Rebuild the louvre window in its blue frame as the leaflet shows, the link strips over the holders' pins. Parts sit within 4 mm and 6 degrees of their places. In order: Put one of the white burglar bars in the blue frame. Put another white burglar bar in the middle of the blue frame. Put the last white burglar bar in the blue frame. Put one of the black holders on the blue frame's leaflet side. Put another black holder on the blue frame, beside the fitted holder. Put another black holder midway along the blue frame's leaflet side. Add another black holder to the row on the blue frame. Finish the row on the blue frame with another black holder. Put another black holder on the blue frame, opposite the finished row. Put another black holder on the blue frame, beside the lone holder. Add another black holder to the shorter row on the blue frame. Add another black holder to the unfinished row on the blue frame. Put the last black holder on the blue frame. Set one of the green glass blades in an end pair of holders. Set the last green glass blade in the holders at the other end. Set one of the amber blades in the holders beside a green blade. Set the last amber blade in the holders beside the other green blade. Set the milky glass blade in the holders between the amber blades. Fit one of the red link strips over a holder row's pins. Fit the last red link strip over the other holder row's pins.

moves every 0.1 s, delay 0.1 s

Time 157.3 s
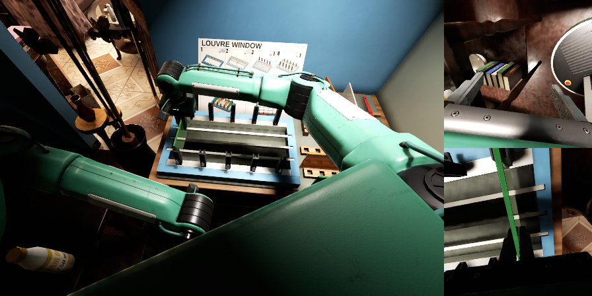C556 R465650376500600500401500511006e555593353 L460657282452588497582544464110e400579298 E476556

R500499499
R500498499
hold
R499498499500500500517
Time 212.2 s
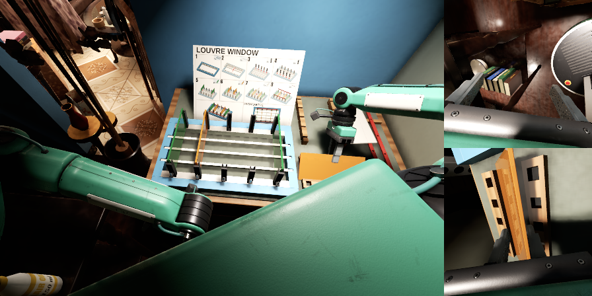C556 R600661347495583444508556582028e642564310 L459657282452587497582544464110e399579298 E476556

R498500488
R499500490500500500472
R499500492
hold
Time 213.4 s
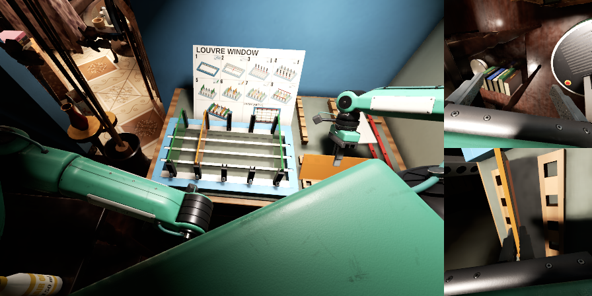C556 R600659342495583445508556583006e644560308 L459657282452587497582544464110e399579298 E476556

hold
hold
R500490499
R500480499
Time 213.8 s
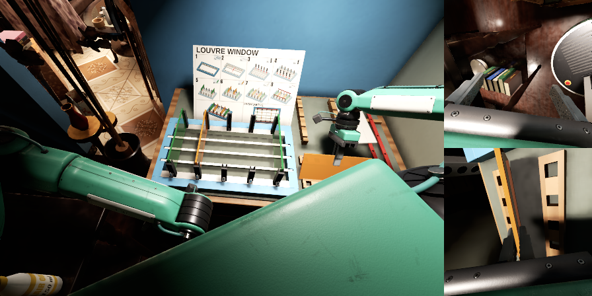C556 R600656342495583444508556582006e644560307 L459657282452587497582544464110e399579298 E476556

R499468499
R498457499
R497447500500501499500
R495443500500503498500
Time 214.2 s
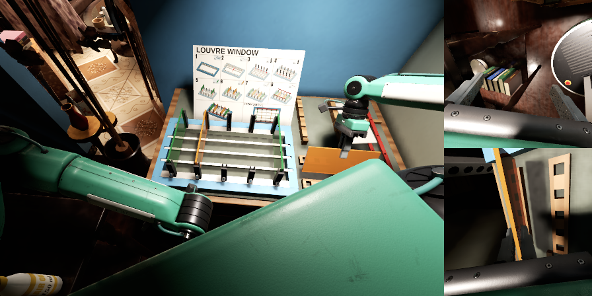C556 R599640343495583445509555583012e647553302 L459657282452587497582544464110e399579298 E476556

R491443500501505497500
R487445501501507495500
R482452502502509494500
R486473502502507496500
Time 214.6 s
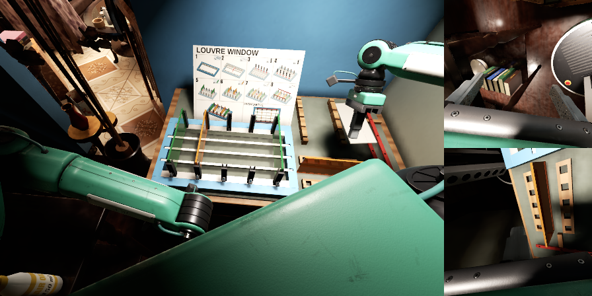C556 R594617344495585448521552583000e648549298 L459657282452587497582544464110e399579299 E476556

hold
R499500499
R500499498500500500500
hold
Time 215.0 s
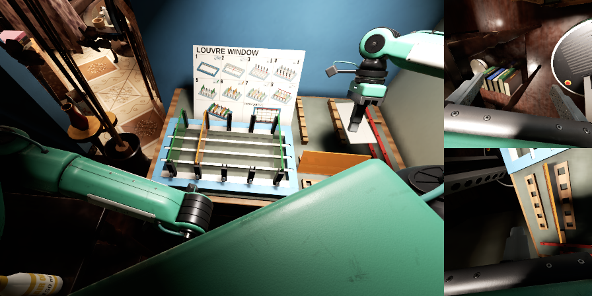C556 R593615344495586449524551583000e648549298 L459657282452587497582544464110e399579298 E476556

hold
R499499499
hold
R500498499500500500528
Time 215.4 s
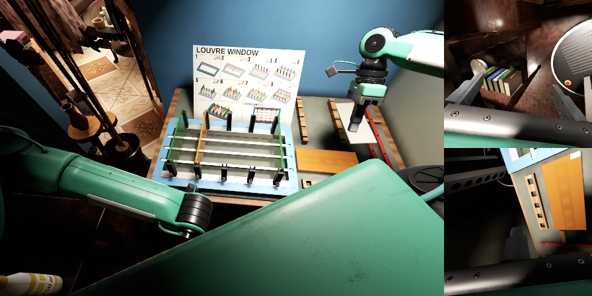C556 R593615344495586449524551583000e648549298 L459657282452587497582544464110e399579299 E476556

R501492501
R503486506500498501500
R507487516499496502500
R511493526498495503500
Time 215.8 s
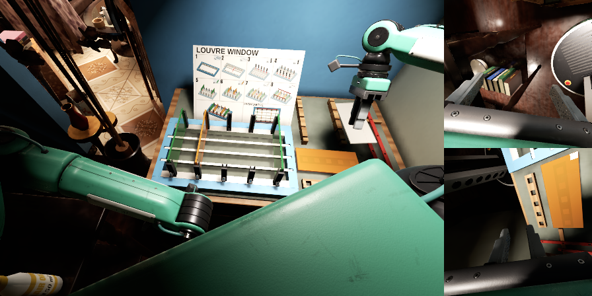C556 R595611348495585448521552583028e648550300 L459657282452587497582544464110e399579299 E476556

R512504528498494504500
R512516525499495503500
R510532519499496502500
R507547514499496502500
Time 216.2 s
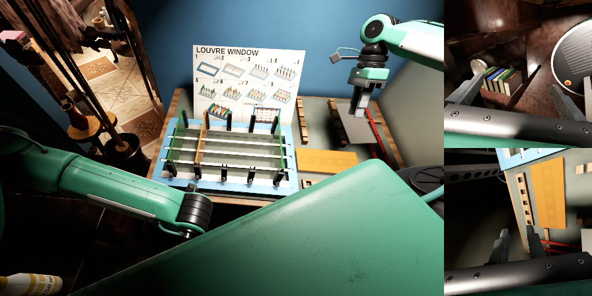C556 R600618360495584445512555583028e644556307 L459657282452587497582544464110e399579298 E476555

R505556510
R503559507500499501500
R502560503
R501558501501499500500
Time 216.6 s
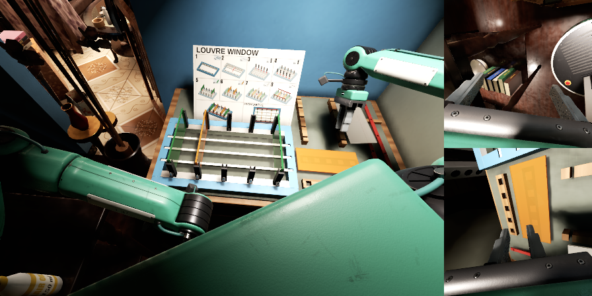C556 R602644363494582444509557582028e640566314 L459657282452587497582544464110e399579298 E476556

R500549499
R499540499
R499528499
R499517499e494507506
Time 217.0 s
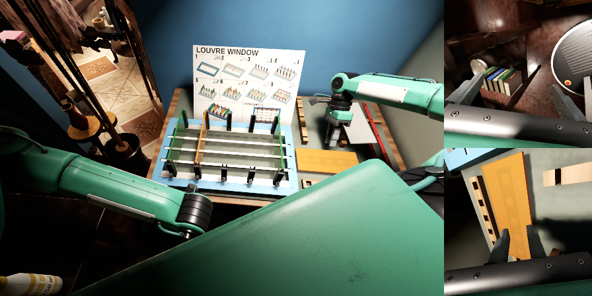C556 R602662364495583444508556582028e636574317 L459657282452587497582544464110e399579298 E476556

R500507499
hold
R500499498
hold
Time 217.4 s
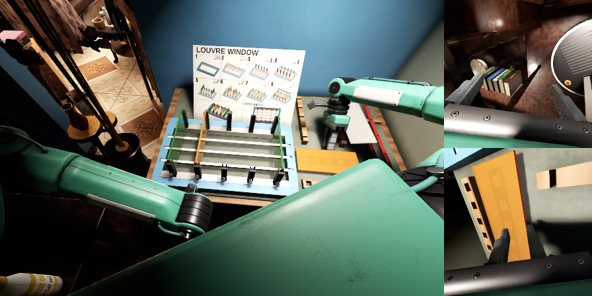C556 R602664364495583444508556583028e635574318 L459657282452587497582544464110e399579298 E476556

hold
hold
R499503497
R499507496
R499507495
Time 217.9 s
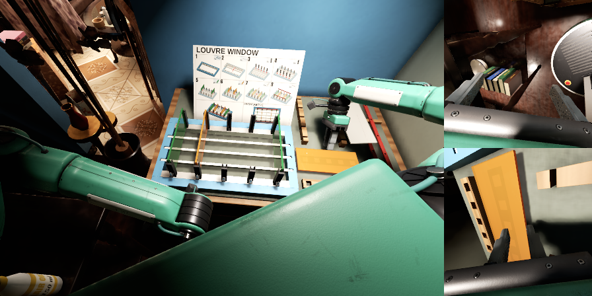C556 R602666363495583445508556583028e635574318 L459657282452587497582544464110e399579298 E476556

R499506495
R498503494
R498500493
R499499491
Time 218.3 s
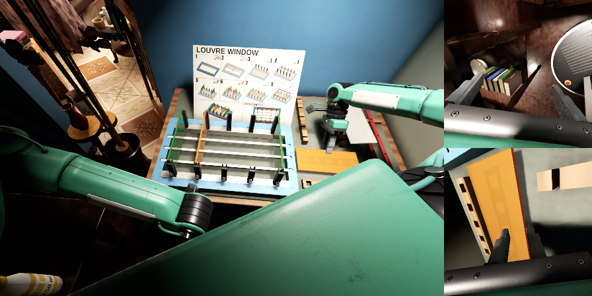C556 R602668362495583445508556583028e635575318 L459657282452587497582544464110e399579298 E476556

R499499490
R499499491
R499499492
R499499494
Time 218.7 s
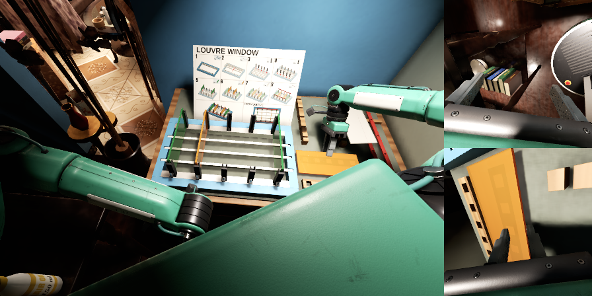C556 R601668359495583445508555583028e637573316 L459657282452587497582544464110e399579298 E476556

R500499496
hold
hold
hold
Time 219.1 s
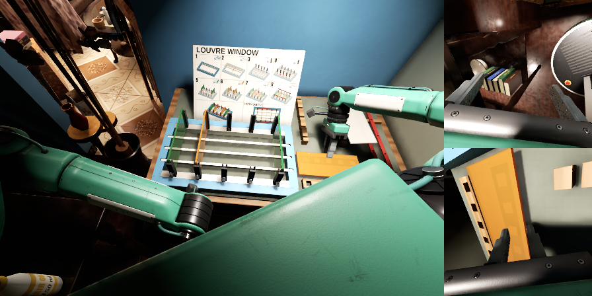C556 R601668358495583445508556583028e637573316 L459657282452587497582544464110e399579298 E476556

hold
hold
R500499497
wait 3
R500499500
R500499501499500500500
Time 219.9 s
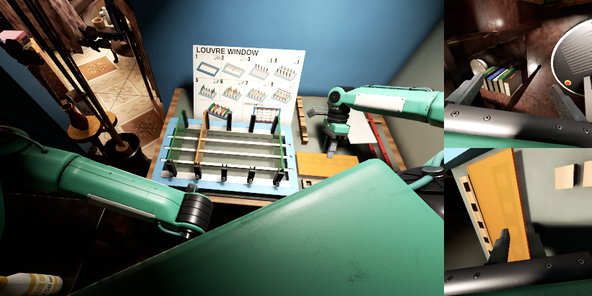C556 R602668357495583445508556583028e637573316 L459657282452587497582544464110e399579298 E476556

hold
hold
hold
R499499496501500500500
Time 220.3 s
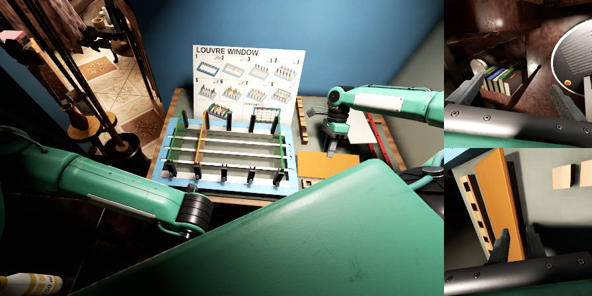C556 R602668358495583444508556582028e637574316 L459657282452587497582544464110e399579298 E476556

R499499492
R500499491
R499499492
R499496494
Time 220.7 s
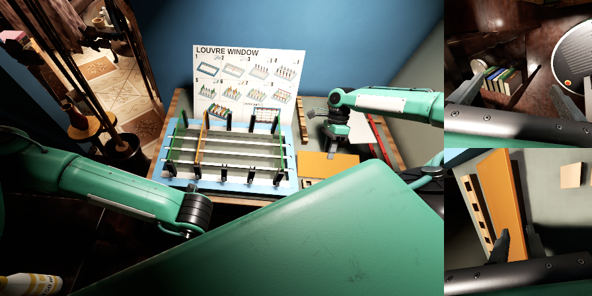C556 R601669355495583444508556583028e638572315 L459657282452587497582544464110e399579299 E476556

R499493495
R499491495
R499490493
R499488490
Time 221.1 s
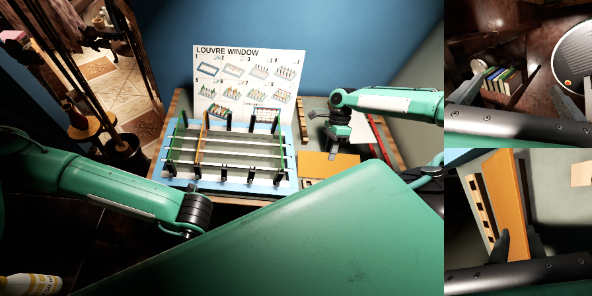C556 R601666353495583444508556583028e639570313 L459657282452587497582544464110e399579298 E476556

R499488488
R498490485
R498491484
R498494485
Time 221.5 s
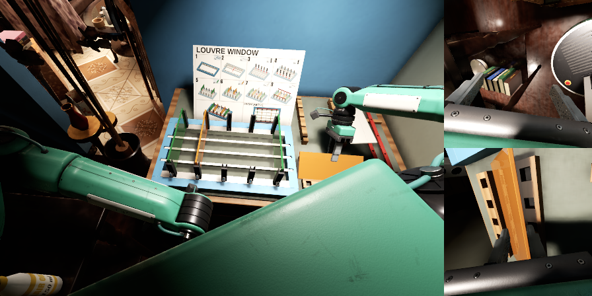C556 R601661348495583445508556583028e642565310 L459657282452587497582544464110e399579298 E476556

R499498486
R498501487
R499501489
hold
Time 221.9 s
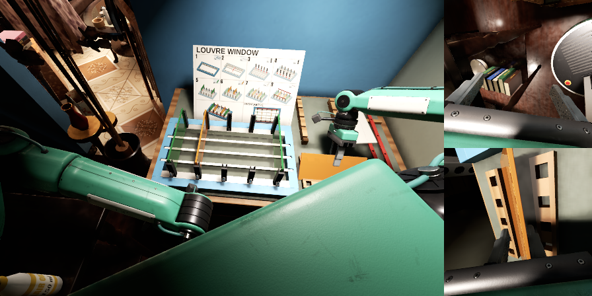C556 R600662344495583444508556583028e643563308 L459657282452587497582544464110e399579298 E476556

hold
R499500498500500500472
hold
hold
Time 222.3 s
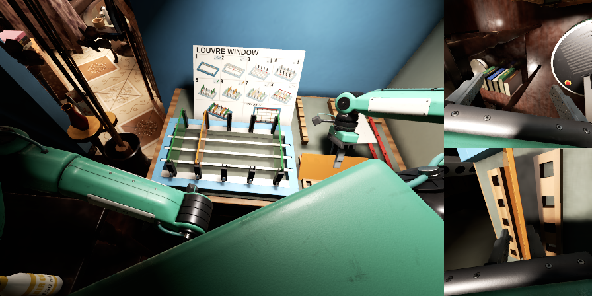C556 R600662343495583444508556583014e643563308 L459657282452587497582544464110e399579298 E476556

R500499498501500500500
hold
R500500499
R500498498
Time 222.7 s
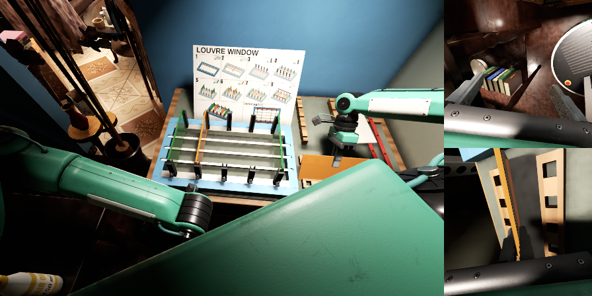C556 R600661342495582444508557582006e643563308 L459657282452587497582544464110e399579299 E476556

R500494499
R500490501
R499491501
hold
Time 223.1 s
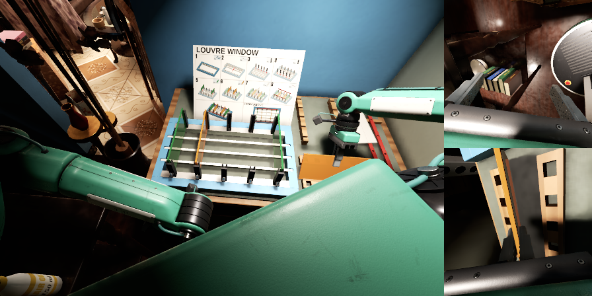C556 R600659342495583445508555583006e644561307 L459657282452587497582544464110e399579298 E476556

R499496499
R500497499
hold
hold
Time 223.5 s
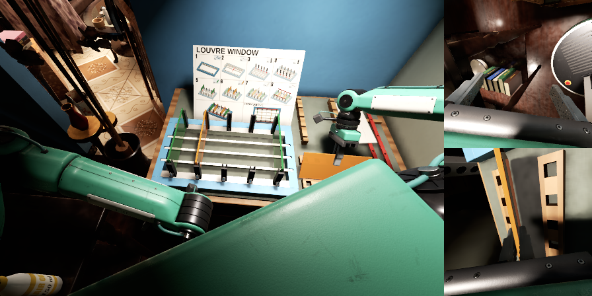C556 R600659343495583445508555583006e644561307 L459657282452587497582544464110e399579298 E476556

R499490499
R499482499
R500475500503500499500
R500471500507500499500
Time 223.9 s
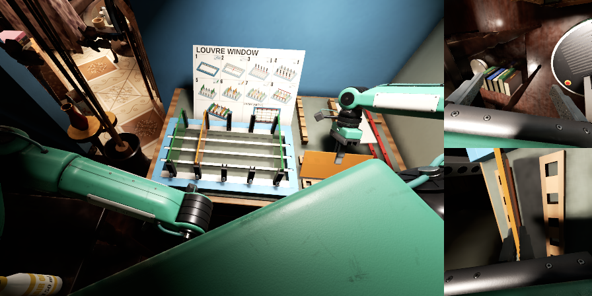C556 R600654343495584445508555583006e645557305 L459657282452587497582544464110e399579298 E476556

R500468502514501499500
R500467504519502498500
R500469504521502497500
R500472504519501498500
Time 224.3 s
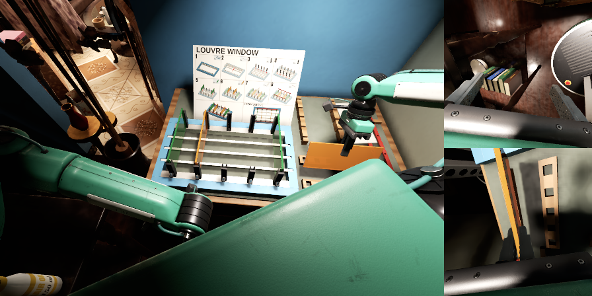C556 R600641345497594467511533594006e649542294 L459657282452587497582544464110e399579298 E476556

R500478503514501499500e505483478
R500485502509501499500e503491486
R499492501505500500500
hold
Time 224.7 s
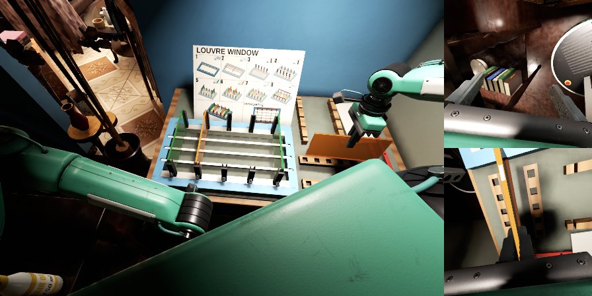C556 R600634347499599486513514598006e650537287 L459657282452587497582544464110e399579299 E476556

hold
hold
R500489498500501499500
R498479499
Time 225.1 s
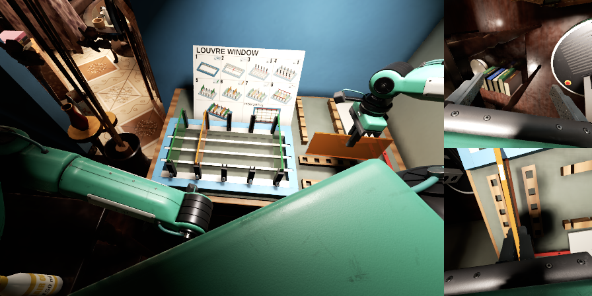C556 R600633346498599486512514598006e650536287 L459657282452587497582544464110e399579298 E476556

R492468500500504499500
R484461501501509499500
R472463503501516498500
R460471505501523497500
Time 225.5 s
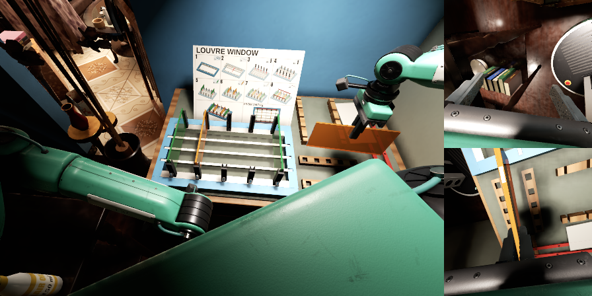C556 R596619347499599487523512596006e651536286 L459657282452587497582544464110e399579299 E476555

R449484508501530496500
R442493509501535496500
R439498509501536496500
R439499508501536497500
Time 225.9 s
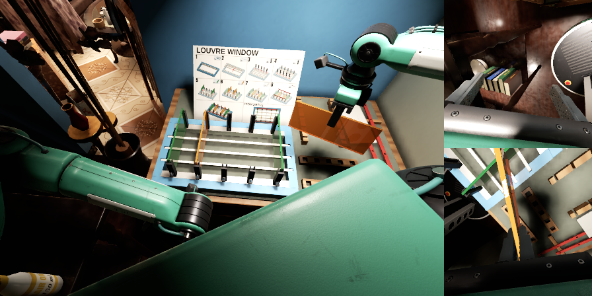C556 R573614351500599489566508575006e646553305 L459657282452587497582544464110e399579299 E476556

R439499508502537497500
R440499508502537497500e459544551
R442501508501535497500
R446503507501532497500
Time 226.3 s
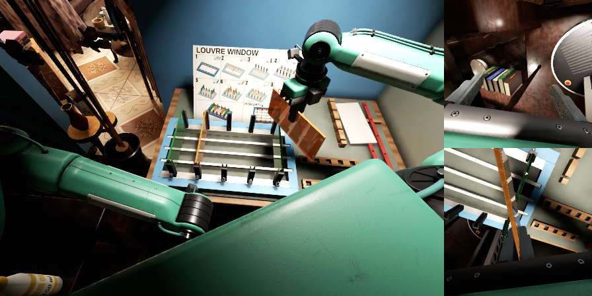C556 R546614356499600492596503529006e629573326 L459657282452587497582544464110e399579298 E476556

R456507505502526498500
R467510503502520499500
R481512501501512500500
R492511500500505500500
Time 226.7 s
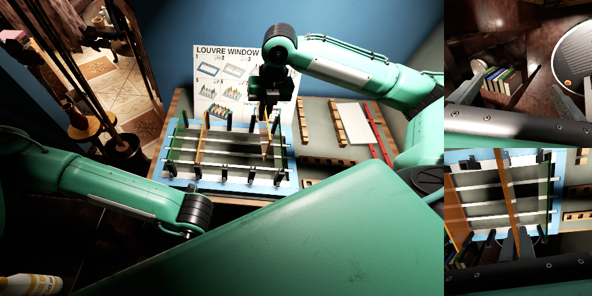C556 R529619358500600494600500493006e616582335 L460657282452587497582544464110e400579298 E476556

R498506498500502500500
R500501498
hold
hold
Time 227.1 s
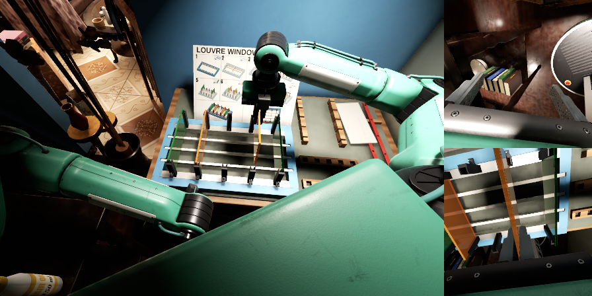C556 R528622359500600494600500490006e616583335 L460657282452587497582544464110e400579298 E476556

R498507498
R498516498
R499515500
R500508502
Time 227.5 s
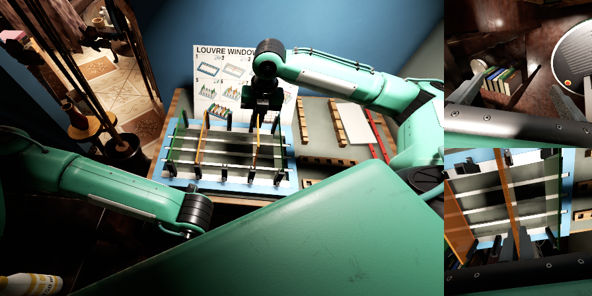C556 R528627359500600493600500490006e616585335 L460657282452587497582544464110e400579298 E476556

R500505502500500500500
R499506500
R499508498501500500500
R499509497503500500500
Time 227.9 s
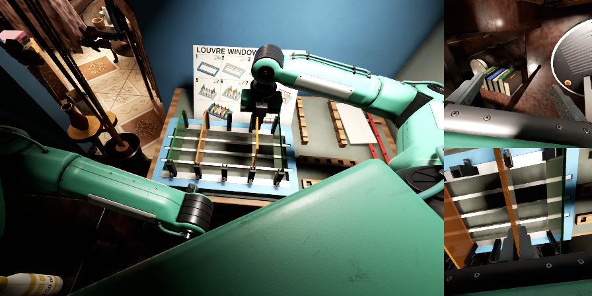C556 R528632360500600495600500490006e616586334 L460657282452587497582544464110e400579298 E476556

R499513495504500499500
R499517494504500499500
R499521495503500500500
R499523497502500500500
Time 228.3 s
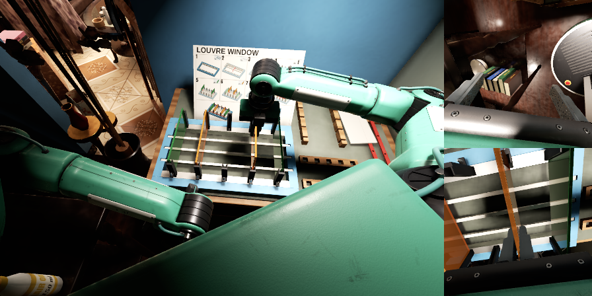C556 R528639358500600499600500490006e616589332 L460657282452587497582544464110e400579298 E476556

R500521498
R500517499
R499512498
R499507498
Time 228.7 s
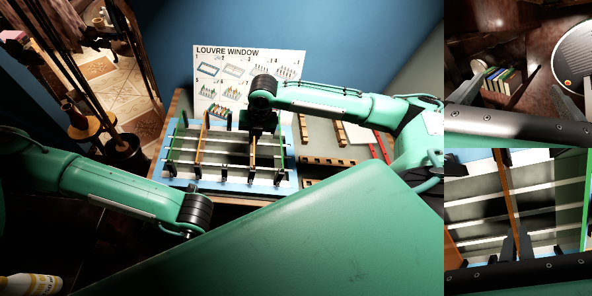C556 R528648358501600500600499490006e616592331 L460657282452587497582544464110e400579298 E476556

hold
hold
hold
R500499499500500500517
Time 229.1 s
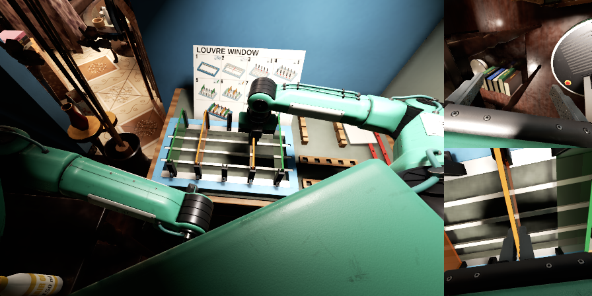C556 R528649358501600500600499490006e616592331 L460657282452587497582544464110e400579298 E476556

hold
hold
hold
hold
